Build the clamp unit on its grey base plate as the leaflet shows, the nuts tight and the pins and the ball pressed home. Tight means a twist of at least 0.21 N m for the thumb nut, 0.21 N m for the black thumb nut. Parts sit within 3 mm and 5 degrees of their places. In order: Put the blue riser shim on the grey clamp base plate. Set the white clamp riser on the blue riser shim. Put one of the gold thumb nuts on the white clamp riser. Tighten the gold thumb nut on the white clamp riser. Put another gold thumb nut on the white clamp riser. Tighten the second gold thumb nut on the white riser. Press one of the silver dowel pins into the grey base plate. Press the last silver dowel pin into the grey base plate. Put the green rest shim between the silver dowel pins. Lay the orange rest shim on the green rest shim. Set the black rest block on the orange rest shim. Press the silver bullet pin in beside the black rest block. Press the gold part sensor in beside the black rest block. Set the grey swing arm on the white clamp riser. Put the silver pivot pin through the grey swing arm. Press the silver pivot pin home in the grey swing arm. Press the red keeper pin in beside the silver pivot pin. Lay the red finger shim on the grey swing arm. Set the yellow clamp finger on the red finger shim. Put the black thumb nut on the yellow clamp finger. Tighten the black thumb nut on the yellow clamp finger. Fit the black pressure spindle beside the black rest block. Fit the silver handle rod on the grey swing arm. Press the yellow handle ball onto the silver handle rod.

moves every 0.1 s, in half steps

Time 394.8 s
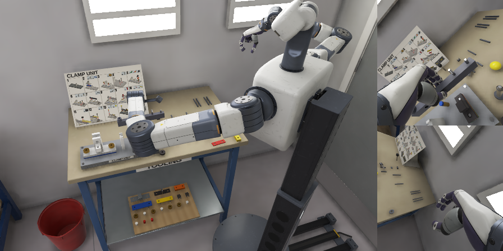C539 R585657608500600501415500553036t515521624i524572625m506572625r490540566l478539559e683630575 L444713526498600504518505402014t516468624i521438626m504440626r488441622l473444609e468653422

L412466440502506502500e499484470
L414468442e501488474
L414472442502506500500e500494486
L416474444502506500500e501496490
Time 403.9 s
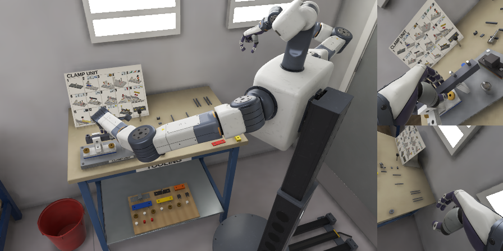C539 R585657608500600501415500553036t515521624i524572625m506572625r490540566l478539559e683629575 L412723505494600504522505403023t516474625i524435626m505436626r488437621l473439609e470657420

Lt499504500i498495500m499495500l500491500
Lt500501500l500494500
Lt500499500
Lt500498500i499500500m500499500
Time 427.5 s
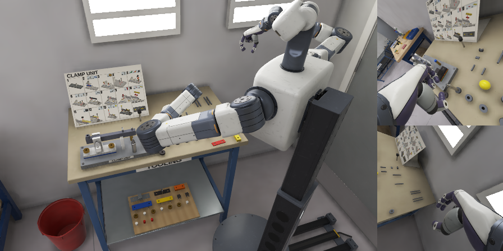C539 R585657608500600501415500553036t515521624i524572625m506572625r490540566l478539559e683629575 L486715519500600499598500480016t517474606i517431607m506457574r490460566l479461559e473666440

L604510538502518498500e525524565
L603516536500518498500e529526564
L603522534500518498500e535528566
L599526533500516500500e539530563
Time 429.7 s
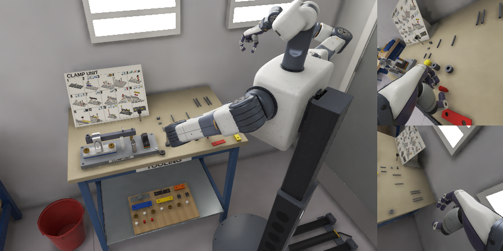C539 R585657608500600501415500553036t515521624i524572625m506572625r490540566l478539559e683629575 L532745534501600500589499455016t517474606i517431607m506457574r490460566l479461559e495685465

L498522498
L500516500
hold
hold
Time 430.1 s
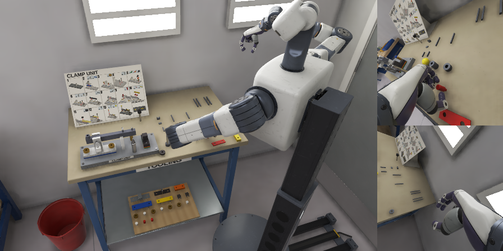C539 R585657608500600501415500553036t515521624i524572625m506572625r490540566l478539559e683629575 L532748534501600500589499455016t517474606i517431607m506457574r490460566l479461559e496686464

hold
Lt500495500i500505500
hold
Li500505500
Li500505500
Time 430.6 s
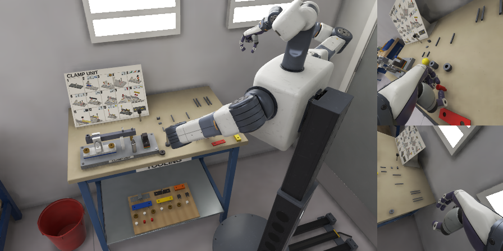C539 R585657608500600501415500553036t515521624i524572625m506572625r490540566l478539559e683629575 L532748534501600500589499455008t517470606i518436608m506457574r490460566l479461559e496686464

Li500505500
Lt500499500i500505500
Lt500497500i500505500
Lt501496500i501505500
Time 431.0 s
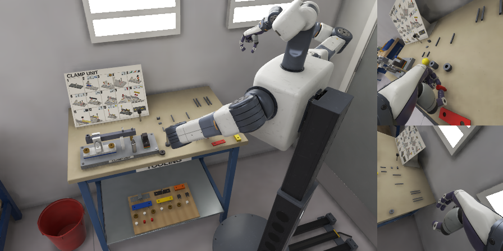C539 R585657608500600501415500553036t515521624i524572625m506572625r490540566l478539559e683629575 L532748534501600500589499455004t517468606i518441608m506457574r490460566l479461559e496686464

Lt500499500i500501500
Lt501499499i501502498r500500499l500500499
Lt501496498i501504497m500500497r500500497l500500497
Lt501496498i501505497
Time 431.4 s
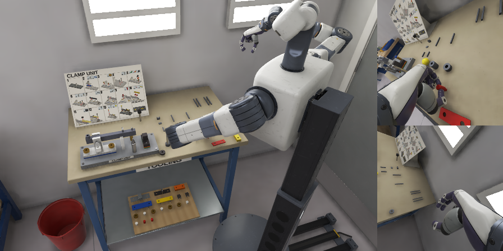C539 R585657608500600501415500553036t515521624i524572625m506572625r490540566l478539559e683629575 L532748534501600500589499455003t518467606i519442608m506456572r490460564l479461557e496686464

Lt500495498i501506498m500500497r500500497l501499497
Lm500500497r500500497l501499498
Lm500500497l501499498
Lm500500497r500500497l500500498
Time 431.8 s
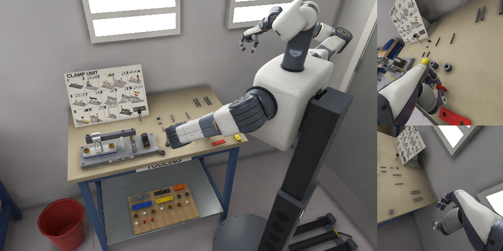C539 R585657608500600501415500553036t515521624i524572625m506572625r490540566l478539559e683629575 L532748534501600500589499455002t518467606i519443608m506456568r490460561l479460555e496686464

hold
Lm500500497r500499497l500500498
hold
L500496500m500500497r500499498l500499498
L500492500
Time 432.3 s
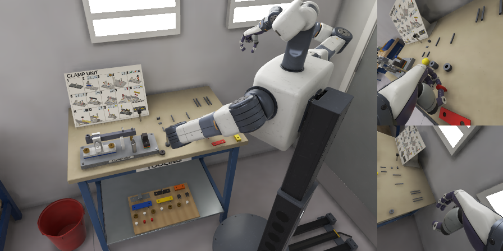C539 R585657608500600501415500553036t515521624i524572625m506572625r490540566l478539559e683629575 L532748534501600500589499455002t518466606i519442608m507456565r490459558l479460552e496686464

L498486500
L498484500m500499499r500499499l500499499
L500482500e491488505
L500482500
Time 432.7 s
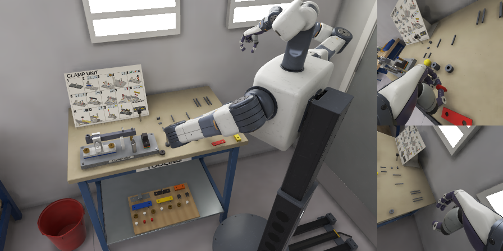C539 R585657608500600501415500553036t515521624i524572625m506572625r490540566l478539559e683629575 L532744534501600500589499455002t518466606i519442609m506456563r490458556l478458551e495685465

L500480500i500506496r499498499
L500486500
hold
hold
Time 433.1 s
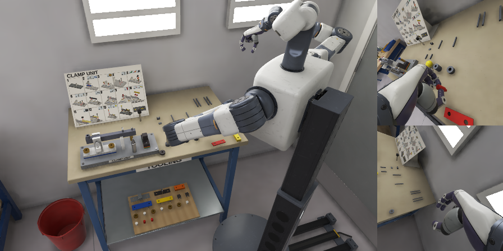C539 R585657608500600501415500553036t515521624i524572625m506572625r490540566l478539559e683629575 L532742534501600500589499455003t518466606i518442608m506455563r490457556l478458551e494684465

hold
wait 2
L498486500
L494468497502500500500
L479442492502498500500
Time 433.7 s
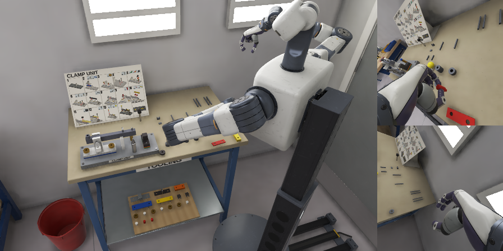C539 R585657608500600501415500553036t515521624i524572625m506572625r490540566l478539559e683629575 L531737534501600501589500455003t518466606i518442608m506455563r490457556l478458551e493683465

L461426486500496500500e463464488
L438424479500494502500
L419432473500492502500
L405446467500490500500
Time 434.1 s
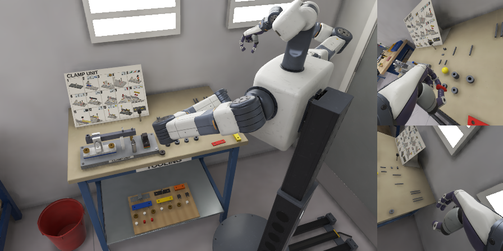C539 R585657608500600501415500553036t515521624i524572625m506572625r490540566l478539559e683629575 L517722529500600501591500460003t518466606i518442608m506455563r490457556l478458551e484676459

L401456465500488500500e451458434
L397466464500488502500e455458433
L393470464500488502500e462460427
L393478464498488502500e468466426
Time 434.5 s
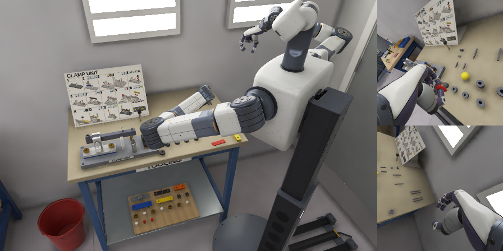C539 R585657608500600501415500553036t515521624i524572625m506572625r490540566l478539559e683629575 L496716522499600501594501467003t518466606i518442608m506455563r490457556l478458551e475667445

L394482462500488500500e474466427
L394486462500488500500e480468429
L392486462500488502500e486470432
L391486464500488502500e489472438
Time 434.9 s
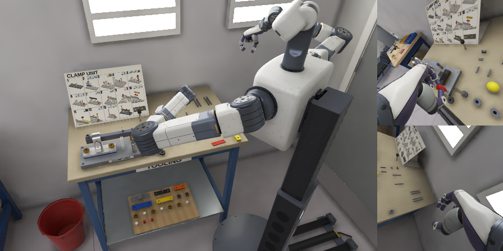C539 R585657608500600501415500553036t515521624i524572625m506572625r490540566l478539559e683629575 L474713514499600501597501475003t518466606i518442608m506455563r490457556l478458551e471661430

L391488464502486502500e492474443
L393488464502486502500e494474447
L394488462500488502500
L392488462500488502500
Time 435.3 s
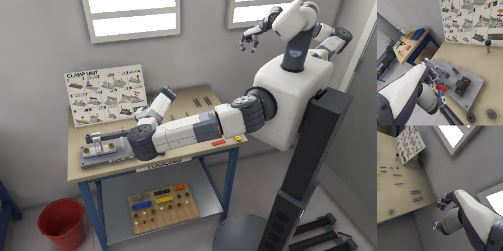C539 R585657608500600501415500553036t515521624i524572625m506572625r490540566l478539559e683630575 L451710506498600501599502484003t518466606i518442608m506455563r490457556l478458551e469655420

L394488462500488500500
L392488462502488500500
L392488462502488502500e498480480
L393492464502488502500
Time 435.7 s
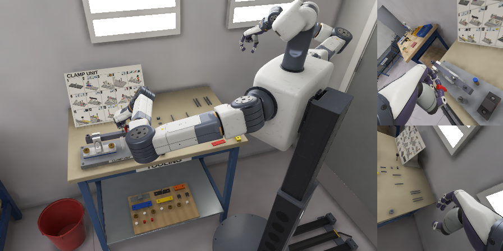C539 R585657608500600501415500553036t515521624i524572625m506572625r490540566l478539559e683630575 L429708498498600501600503493003t518466606i518442608m506455563r490457556l478458551e469652414

L395496464500488502500
L397504464500488502500
L399512466500488502500
L411526470502490502500
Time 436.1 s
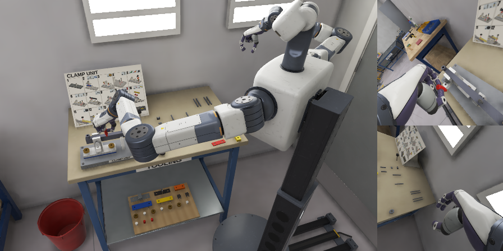C539 R585657608500600501415500553036t515521624i524572625m506572625r490540566l478539559e683630575 L408709491497600501600503501003t518466606i518442608m506455563r490457556l478458551e469651414

L425538473502492502500
L450546482500494502500e502514518
L471548491e500510520
L490538497e501510512
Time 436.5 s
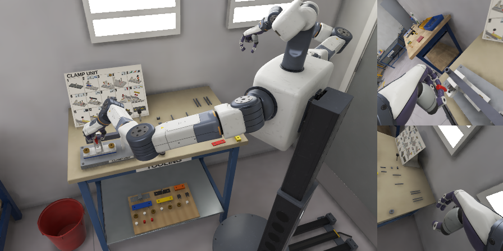C539 R585657608500600501415500553036t515521624i524572625m506572625r490540566l478539559e683629575 L399718487497600501600503505003t518466606i518442608m506455563r490457556l478458551e469654418

L498526500
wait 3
L500500500
hold
hold
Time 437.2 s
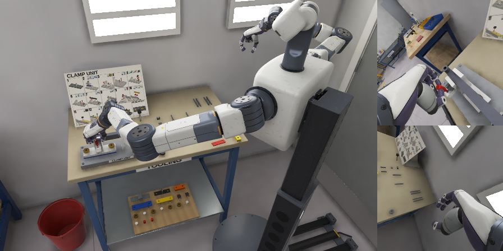C539 R585657608500600501415500553036t515521624i524572625m506572625r490540566l478539559e683629575 L399720487496600501600504505003t518466606i518442608m506455563r490457556l478458551e469655419

L502504500
L502508502
L502506502
hold
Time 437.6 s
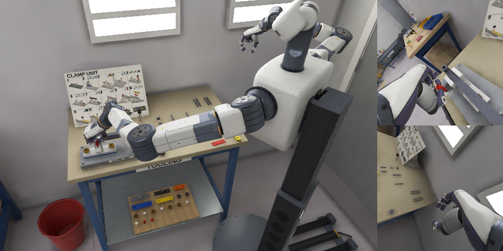C539 R585657608500600501415500553036t515521624i524572625m506572625r490540566l478539559e683629575 L399721488496600501600504505003t518466606i518442608m506455563r490457556l478458551e469655419

hold
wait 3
L500502500498500500500
hold
L502506500498500502500
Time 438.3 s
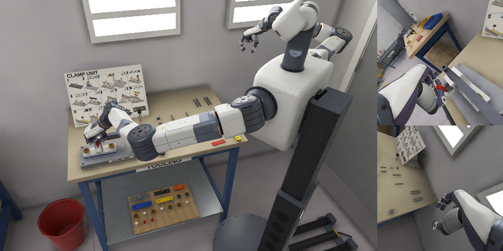C539 R585657608500600501415500553036t515521624i524572625m506572625r490540566l478539559e683629575 L399721488496600500600504505003t518466606i518442608m506455563r490457556l478458551e469656419

L500508500
L500512500
L500512500
L502514500
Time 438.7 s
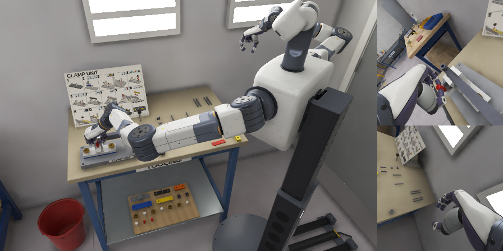C539 R585657608500600501415500553036t515521624i524572625m506572625r490540566l478539559e683629575 L399723488495600500600505505003t518466606i518442608m506455563r490457556l478458551e470656420

L502516500
L500500500
hold
hold
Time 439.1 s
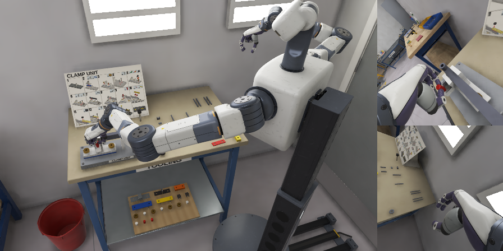C539 R585657608500600501415500553036t515521624i524572625m506572625r490540566l478539559e683629575 L399724488496600499600504505003t518466606i518442608m506455563r490457556l478458551e470657420

L500496500
hold
hold
Lt500495498i502508496r500500501l501500501
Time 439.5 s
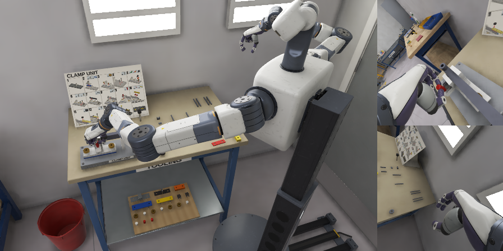C539 R585657608500600501415500553036t515521624i524572625m506572625r490540566l478539559e683629575 L399724487496600499600504505003t518466606i518442608m506455563r490457556l478458551e470657420

L500498500t501489494i503513492m500500501r500501501l501501501
L502502500t501485492i504517489
L502508500t501484491
L502512500t501483491i504518488m500500499r500499499
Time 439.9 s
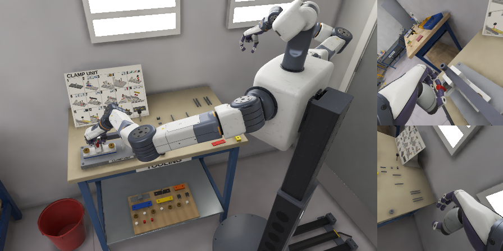C539 R585657608500600501415500553036t515521624i524572625m506572625r490540566l478539559e683629575 L399724487495600500600505505002t517466606i518443608m506455564r490458557l479459552e470657420

L500516500l500499499
L500520500
L502524500
hold
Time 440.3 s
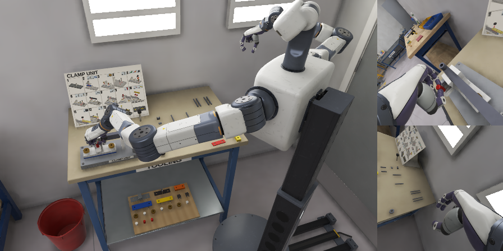C539 R586657608500600501415499553036t515521624i524572625m506572625r490540566l478539559e683629575 L399725488495600500600505505002t516466606i518442608m507455563r490457556l478458551e470657420

hold
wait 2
L500506500t502487494i503514492
L500498500500500500500t501496498i501505498
L500496500t500501500i500499500
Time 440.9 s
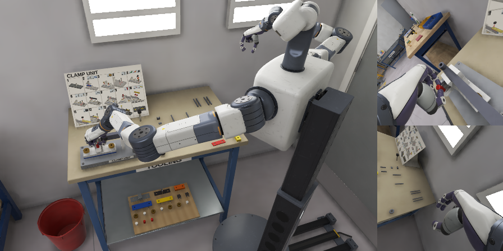C539 R585657608500600501415500553036t515521624i524572625m506572625r490540566l478539559e683630575 L399725488495600500600505505002t516466606i518442608m507455563r490457556l478458551e470658420

L500494500t500504501i500497500
L500484500t500506501i500495499
L504470500t499513499i498485499m500501505r500502503l500502504
L522450504500504500500t500509499i498488499m500502507r500501503l500501503
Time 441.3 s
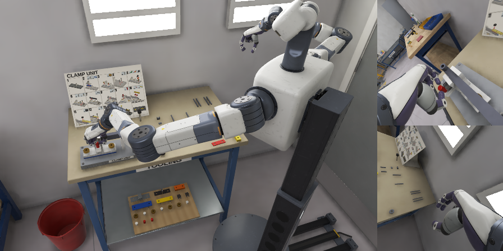C539 R585657608500600501415500553036t515521624i524572625m506572625r490540566l478539559e683629575 L399722488495600500600505505013t516474607i518435608m507456564r490457557l478458551e470657419

L543438511500510500500m500502507r500502506l501502506
L571444516498516500500t501500500i500499500m500500506r500501504l500500503
L592464522498522498500m500499504l500500503e502480462
L604482526498524498500m500499503r500500502l500500502e504488468
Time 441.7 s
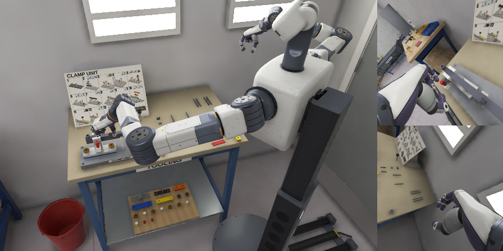C539 R585657608500600501415500553036t515521624i524572625m506572625r490540566l478539559e683629575 L410712490494600500600506497021t516479606i517428607m507457572r490459562l478460556e470652412

L608494528498526498500r500500502e505496474
L609504528498526498500r500500502e504500482
L608508528500526498500r500500502l501500501
L608512526500524498500
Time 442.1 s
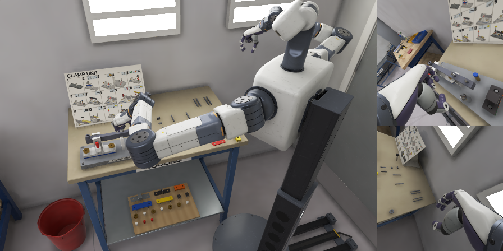C539 R585657608500600501415500553036t515521624i524572625m506572625r490540566l478539559e683629575 L431711496495600500598505479021t517478606i517428608m506457574r490459564l478460558e470652408

L608512526498526498500l500501501
L608512528498526498500r500501501l500501501
L608512528498526498500e500514514
L608514528500524498500e500514522
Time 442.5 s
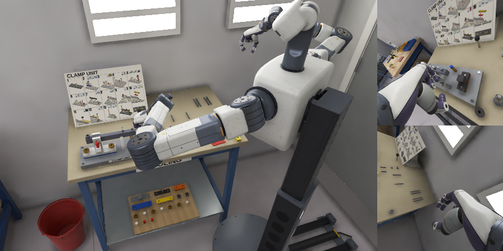C539 R585657608500600501415500553036t515521624i524572625m506572625r490540566l478539559e683629575 L456714502496600500591504460021t517478606i517428608m506457574r490460566l478461560e471655409

L608514528500526498500e499516526
L608512526498526498500e501522530
L608512526498526498500e502524538
L608512528500524498500e503526545
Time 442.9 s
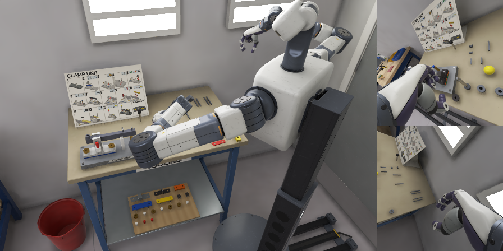C539 R585657608500600501415500553036t515521624i524572625m506572625r490540566l478539559e683629575 L479716508497600501583503444021t517478606i517428608m506457574r490460566l478461560e471659416

L606512526500524498500e505528549
L608512526500526500500e508530555
L606514526500526500500
L606516528498524498500
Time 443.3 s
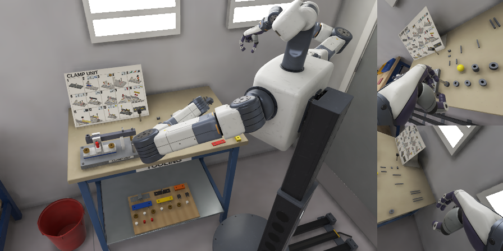C539 R585657608500600501415500553036t515521624i524572625m506572625r490540566l478539559e683629575 L500719513497600501571503430021t517478606i517428608m506457574r490460566l478461560e472665426

L604518528498524498500
L600522525500524500500e521534565
L600526525500524500500e525534565
L596532523500522500500e531536562
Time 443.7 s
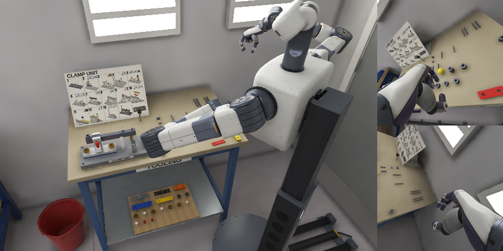C539 R585657608500600501415500553036t515521624i524572625m506572625r490540566l478539559e683630575 L521723519497600501558502419021t517478606i517428608m506457574r490460566l478461560e477673440

L594538523500522498500e536540556
L588548522500520498500e539540551
L578558521500518500500
L561564515500514500500
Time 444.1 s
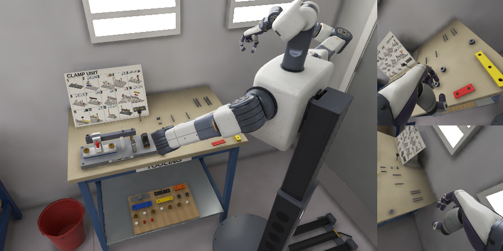C539 R585657608500600501415500553036t515521624i524572625m506572625r490540566l478539559e683629575 L539733524498600501546502411021t517478606i517428608m506457574r490460566l478461560e485681451

L545568511500512498500
L526564505e522524504
L512554501
L502538500
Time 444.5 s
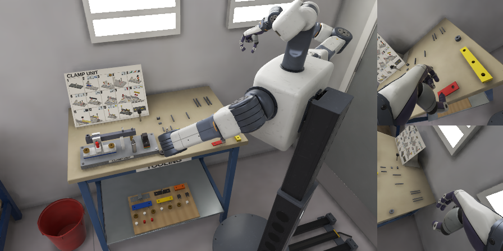C539 R585657608500600501415500553036t515521624i524572625m506572625r490540566l478539559e683630575 L546745525499600501541502409021t517478606i517428608m506457574r490460566l478461560e490687452

L500524500
hold
hold
hold
hold
